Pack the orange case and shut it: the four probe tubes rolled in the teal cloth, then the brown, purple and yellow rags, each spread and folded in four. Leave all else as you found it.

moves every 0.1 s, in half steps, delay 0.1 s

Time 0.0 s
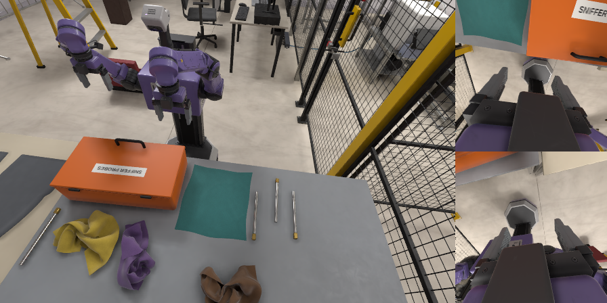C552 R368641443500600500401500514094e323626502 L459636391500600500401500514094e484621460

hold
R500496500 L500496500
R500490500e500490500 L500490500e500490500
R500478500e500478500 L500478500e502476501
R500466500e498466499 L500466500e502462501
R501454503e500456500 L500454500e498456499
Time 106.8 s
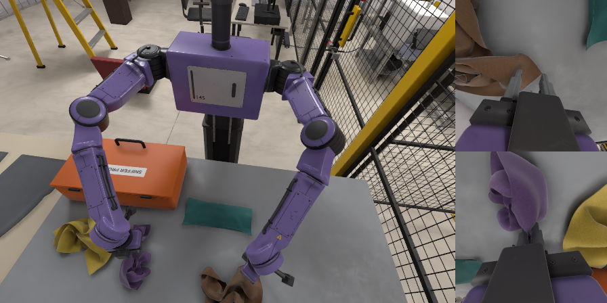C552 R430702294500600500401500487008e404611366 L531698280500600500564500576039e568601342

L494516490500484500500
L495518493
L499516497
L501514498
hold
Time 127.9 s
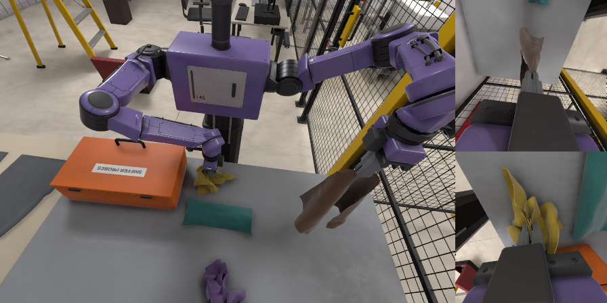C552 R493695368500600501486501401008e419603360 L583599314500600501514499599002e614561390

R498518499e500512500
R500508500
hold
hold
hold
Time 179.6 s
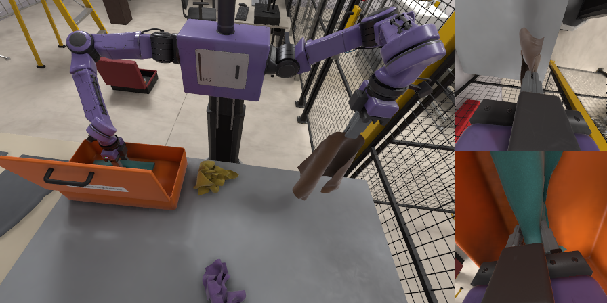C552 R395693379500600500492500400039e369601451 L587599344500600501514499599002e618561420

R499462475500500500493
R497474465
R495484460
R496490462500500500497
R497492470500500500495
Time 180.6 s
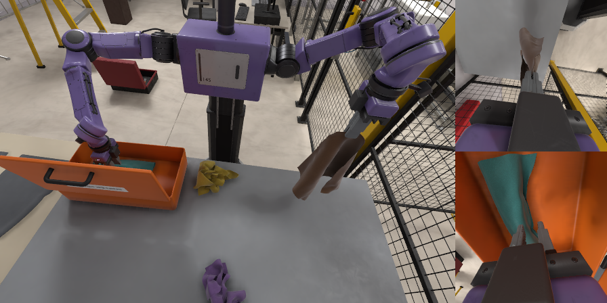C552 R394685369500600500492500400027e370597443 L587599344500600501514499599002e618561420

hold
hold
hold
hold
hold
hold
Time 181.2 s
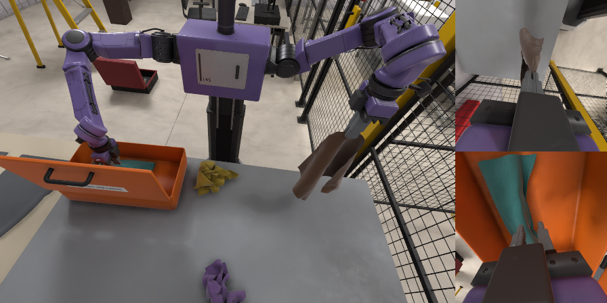C552 R394685369500600500492500400027e370597443 L587599344500600501514499599002e618561420

hold
hold
hold
hold
hold
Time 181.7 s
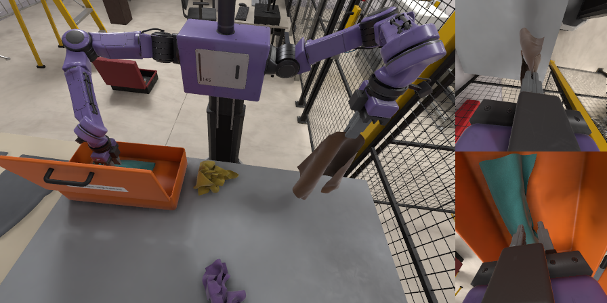C552 R394685369500600500492500400027e370597443 L587599344500600501514499599002e618561420

hold
hold
hold
hold
hold
hold
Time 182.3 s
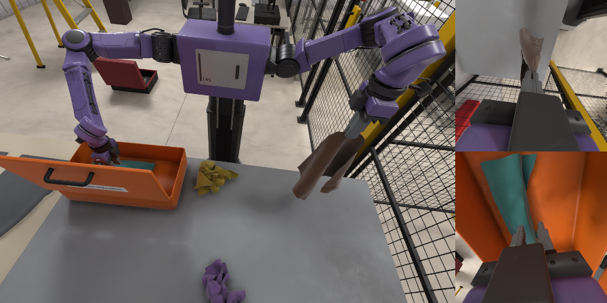C552 R394685369500600500492500400027e370597443 L587599344500600501514499599002e618561420

hold
hold
hold
hold
hold
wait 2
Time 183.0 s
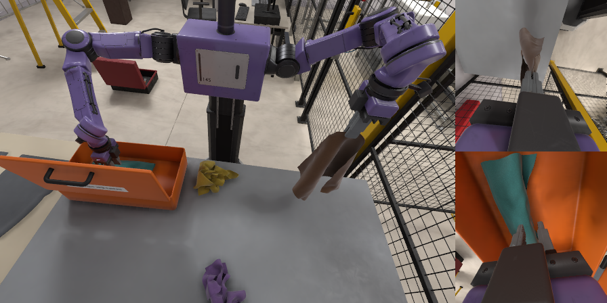C552 R394685369500600500492500400027e370597443 L587599344500600501514499599002e618561420

hold
R500502504500500500505
R501504507502500501519
R502506514
R501510521504500500523
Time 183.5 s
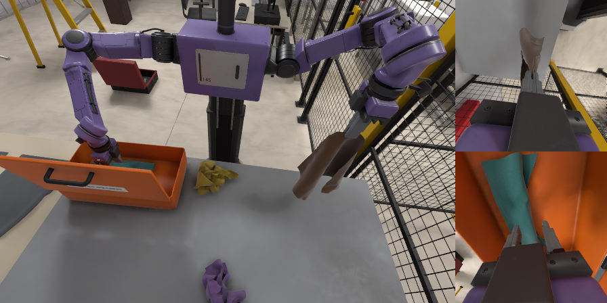C552 R394686370500600500492500400046e370597443 L587599344500600501514499599002e618561420

R502516532507500499500
R504520538510500498517
R506526538510500498500
R504530533509502500500
R502538523
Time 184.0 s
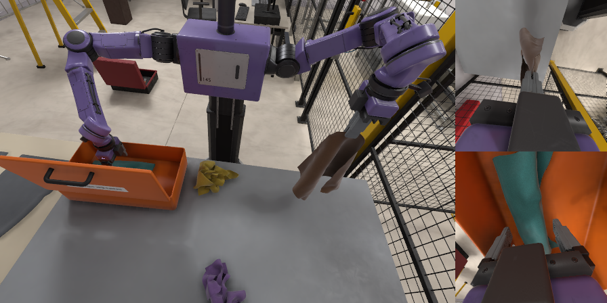C552 R395689377501600506492506400087e370599445 L587599344500600501514499599002e618561420

R501542512
R498538504
R500530500
R500522500
R500514500
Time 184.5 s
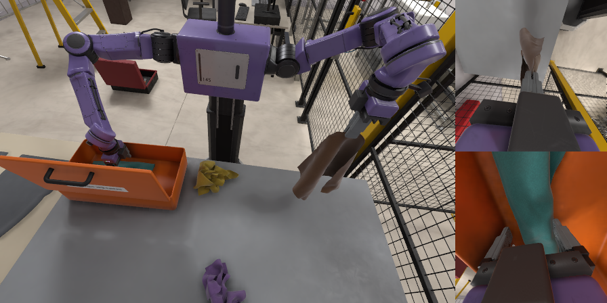C552 R395698379501600508491508401087e370599442 L587599344500600501514499599002e618561420

hold
R500502500
hold
hold
hold
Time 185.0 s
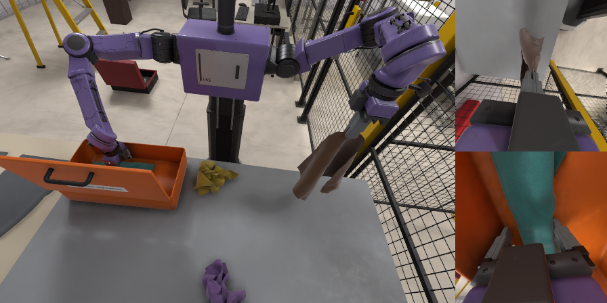C552 R395700379500600508492508401087e371600441 L587599344500600501514499599002e618561420

hold
R500502500500498500493
R501504498498498499500
R501504498496498500493
R499504497493500501500
R499504497493500501493
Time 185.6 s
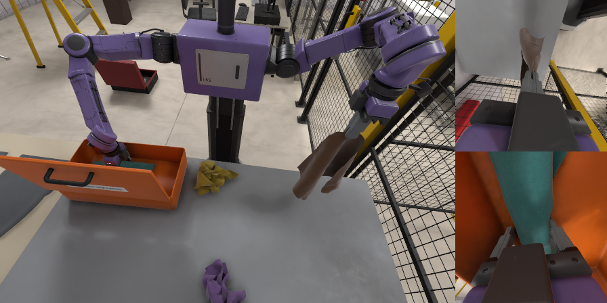C552 R395700379501600507493507401073e371600442 L587599344500600501514499599002e618561420

R499504497493500501500
R501502498493500501493
R501502498494500499500
R499500497496500500493
R499500497
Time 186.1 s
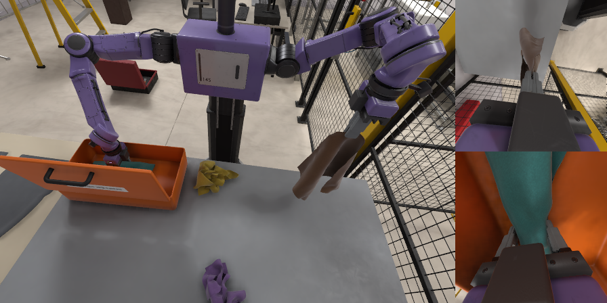C552 R395701378500600501493501400052e370601444 L587599344500600501514499599002e618561420

R499500497498500499493
hold
R499500497500500500493
hold
R500500500500500500493
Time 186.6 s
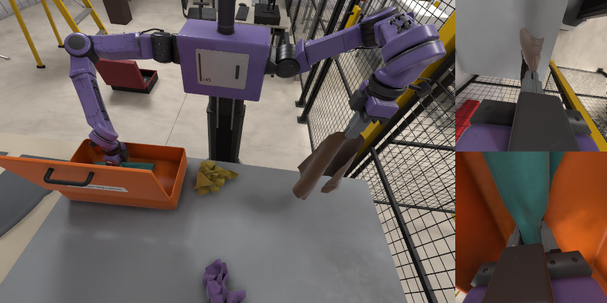C552 R395701378500600500493500400038e370601444 L587599344500600501514499599002e618561420

Re498506504
R500500500500500500496
hold
hold
hold
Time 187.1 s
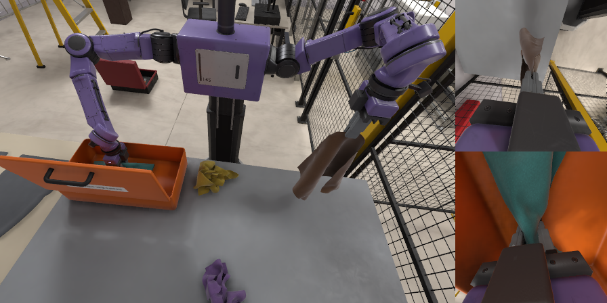C552 R395701378500600500493500400029e370601444 L587599344500600501514499599002e618561420

R500500500500500500493
hold
hold
hold
R499500502500500500493
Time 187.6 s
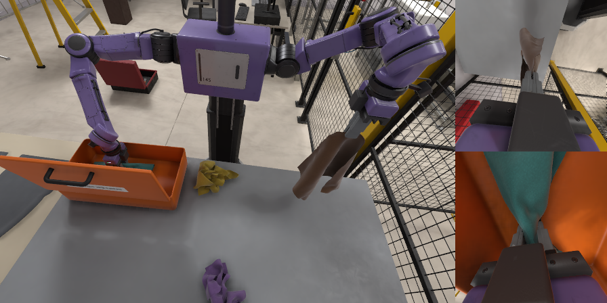C552 R395701378500600500493500400027e370601444 L587599344500600501514499599002e618561420

R499500502500500500504
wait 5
R500498500
R500496500
R501490498
R500484496
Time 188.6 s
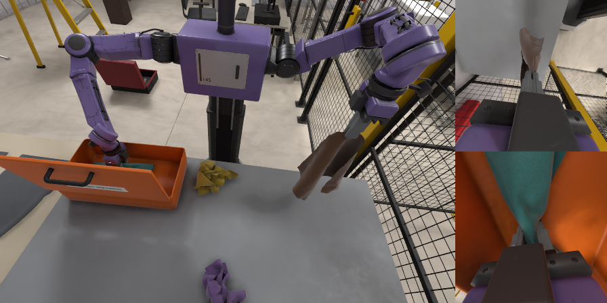C552 R395701378500600500493500400027e370601444 L587599344500600501514499599002e618561420

R501476494
R501470494
R501466494
R501466494
R502466492
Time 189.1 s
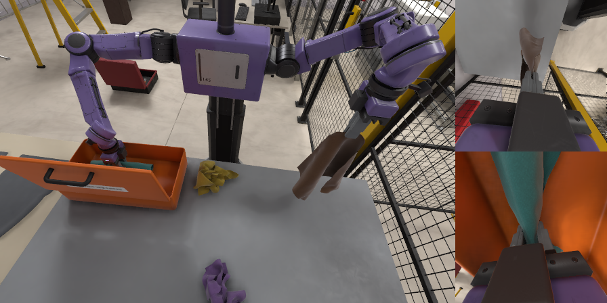C552 R395696377500600500493500400027e370600446 L587599344500600501514499599002e618561420

R501468489
R503468488
R504468487
R506470487
R504470487
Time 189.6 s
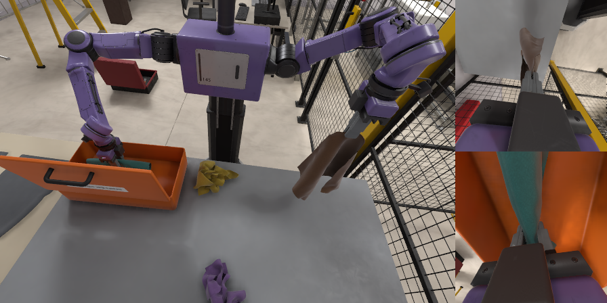C552 R396688374500600500493500400027e370598446 L587599344500600501514499599002e618561420

R504474487
R503480488
R503486493
R502490496
hold
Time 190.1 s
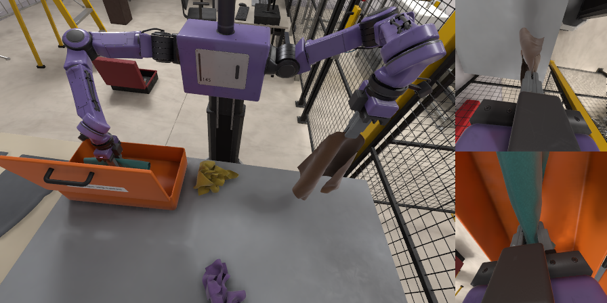C552 R396684372500600500493500400027e370597445 L587599344500600501514499599002e618561420

hold
hold
hold
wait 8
R503492499 L497500501
R504484500 L495500502e502506496
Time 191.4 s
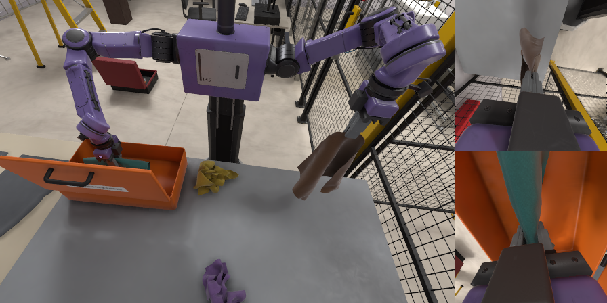C552 R397683372500600500493500400027e370597445 L587599344500600501514499599002e618561420

R507468499 L488500503e503508493
R509454500 L482500505e503510493
R512436497 L475498506e503508490
R516424499 L470498508e501508489
R526418497 L465498508e502510487
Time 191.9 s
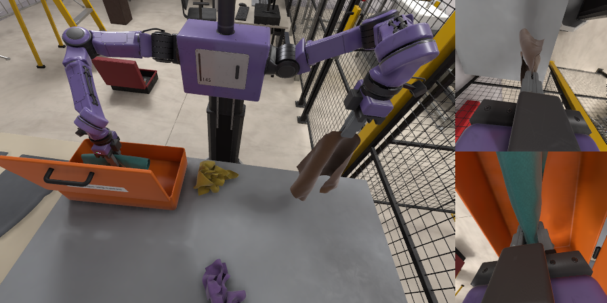C552 R398674371500600500493500400027e370595447 L583599345500600501514499599002e618563418

R535422497 L463500508e501512485
R551434496 L463500508e501512485
R564448496500502500500 L465500508e498508486
R578468496e512476461 L465500508e495502488
R584484496500502500500 L465500508
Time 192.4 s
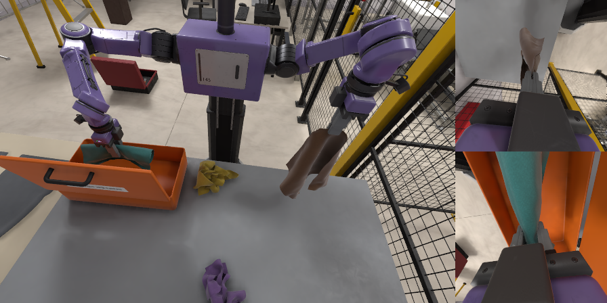C552 R407660370500600500492500400027e371591445 L575598346501600501514499599002e618564415

R589494496500502500500 L463500507
R589496496 L463498507
R589498496500502500500 L463498508
R588498498 L463498508
R589498496499504497500e533478445 L464498509
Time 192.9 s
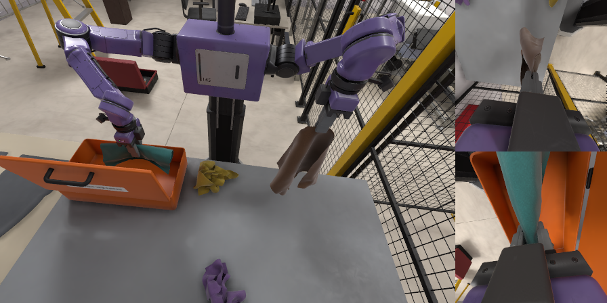C552 R429658369499600500490500400027e377583430 L566598348500600501514499599002e615562413

R587498495e535482446 L465498508
R587498495e541482444 L463500508
R586498497500502500500e549478441 L463500508499500502500
R588498498 L463500508
R589498496500502500500 L465498508
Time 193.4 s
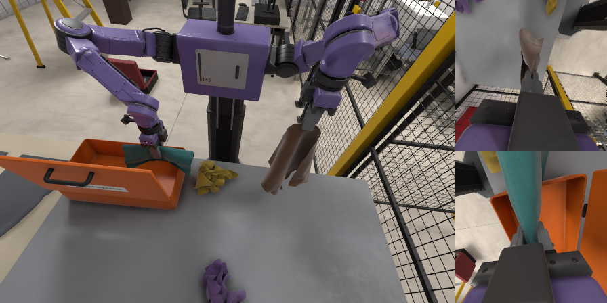C552 R446658368500600500488500401027e385579420 L558598349500600500514500599002e612559412

R589498496498502499500 L465498508
R584498496e557488452 L465498508
R574498498499502497500 L468500507
R561498498 L472500507
R543498499 L480498504
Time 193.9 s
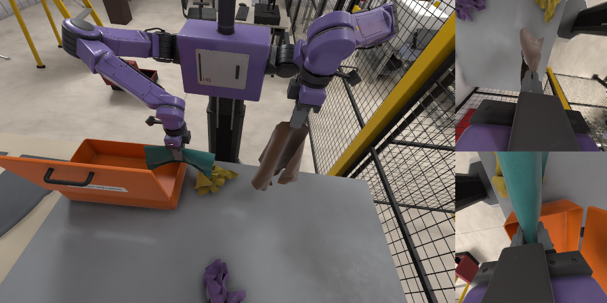C552 R467658367500600500487500401027e400575407 L550598351500600500514500599002e608556410

R528498498500502500500 L488498503
R513498500
hold
hold
hold
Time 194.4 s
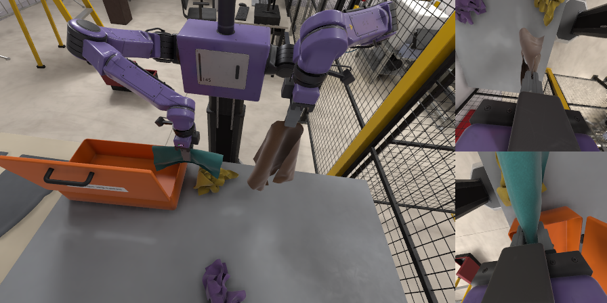C552 R472658367500600500486500401027e403574405 L548598351500600500514500599002e607555410

hold
hold
hold
B500500501
B500500503
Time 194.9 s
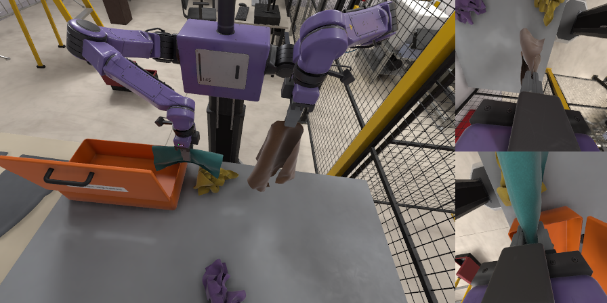C552 R472658367500600500486500401027e403574405 L548598351500600500514500599002e607555410

B500500505
B500500508
B500500510
B501500512
B501500513
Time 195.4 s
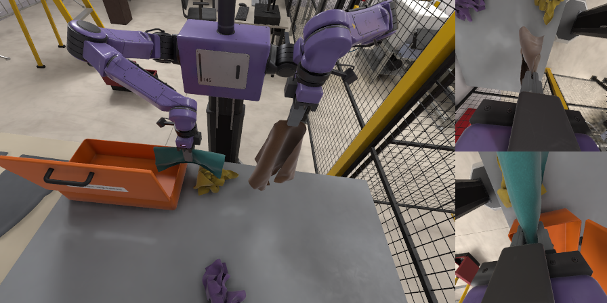C552 R474658366500600500488500401027e404574403 L550598352500600500512500599002e608555412

B501500515
B500500516
B500500517
B500500517
B501500517
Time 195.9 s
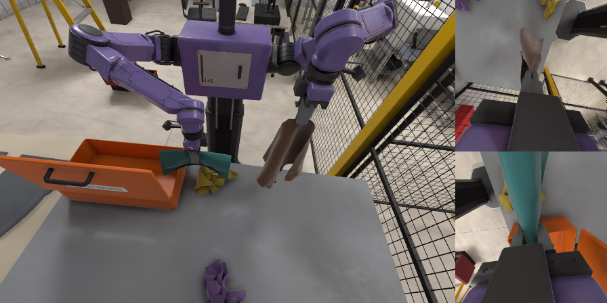C552 R480658365500600500493500400027e408574397 L557598355500600500506500600002e611555418

B501500517
B501500516
B500500516
B500500515
B501500513
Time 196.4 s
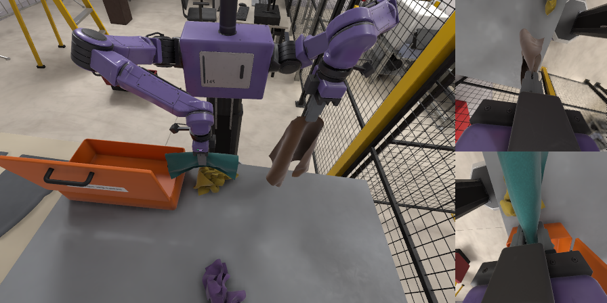C552 R486658363500600500500500400027e413574390 L564598358500600500500500600002e614555424

B501500511
B500500509
B500500507
B500500505
hold
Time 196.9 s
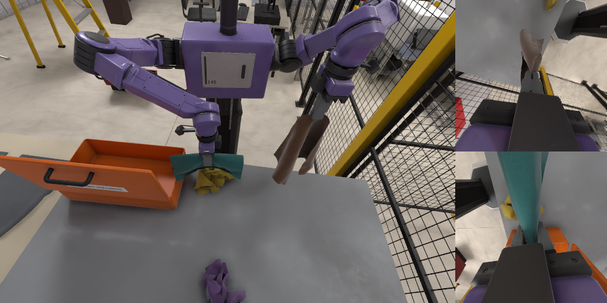C552 R491658362500600500504500400027e416574387 L568598360499600500496500600002e616555428

B500500502
B500500502
B500500504
B500500507
B501500509
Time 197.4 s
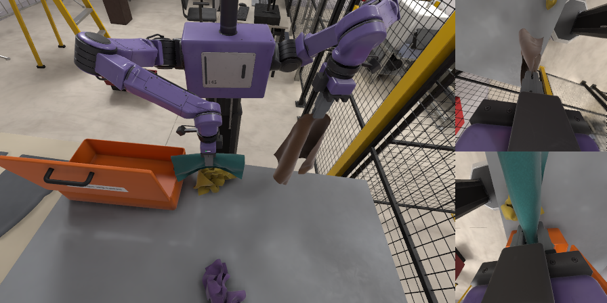C552 R492658362500600500505500400027e417574385 L569598361500600500495500600002e617555430

B501500511
B500500513
B500500514
B501500515
B501500516
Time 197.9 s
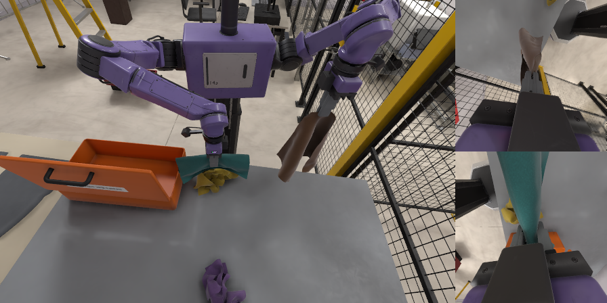C552 R497658361500600500510500400027e421574381 L574598364500600500490500600002e618555435

B500500517
B500500518
B501500518
B501500517
B501500515
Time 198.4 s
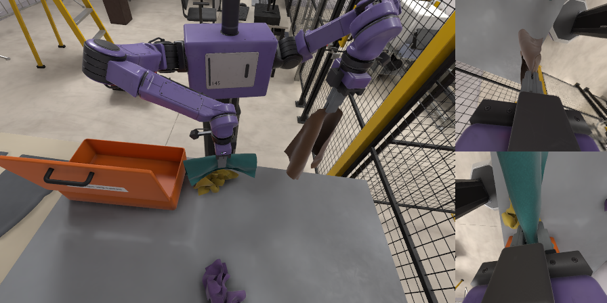C552 R503658361500600500515500401027e426574376 L580598368500600500484500599002e620555441

B500500515
B500500514
B500500512
B501500510
B501500508
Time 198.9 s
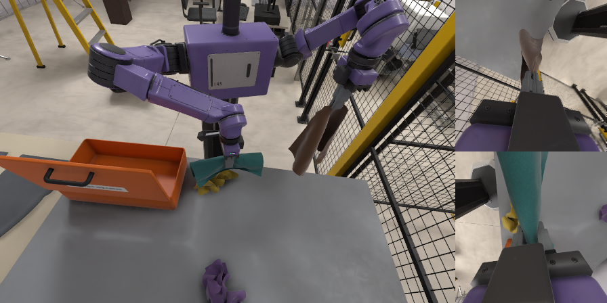C552 R509658361500600500521500402027e432574371 L586598372499600500479500598002e621555448

B500500506
B500500503
hold
B500500502
B500500504
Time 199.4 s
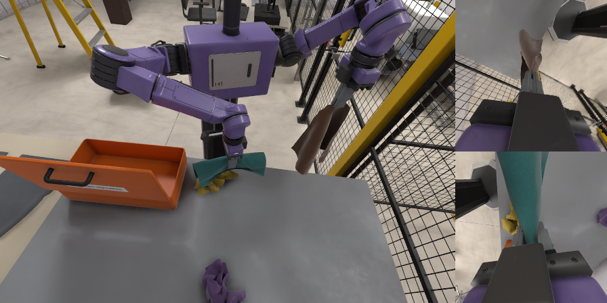C552 R511658360500600500523500403027e433574370 L588598373500600500477500597002e622555449

B500500506
B500500508
B500500510
B501500512
B501500514
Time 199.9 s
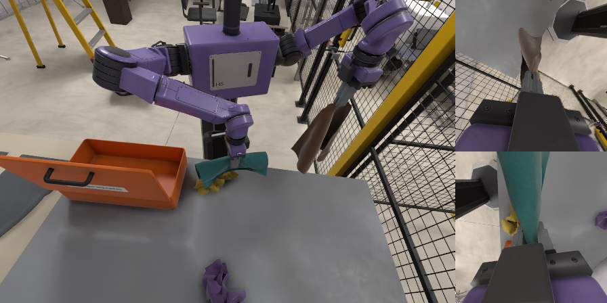C552 R514658361500600500525500403026e435574369 L590598375500600500475500597002e622555452

B500500515
B500500516
B501500517
B501500517
B500500517
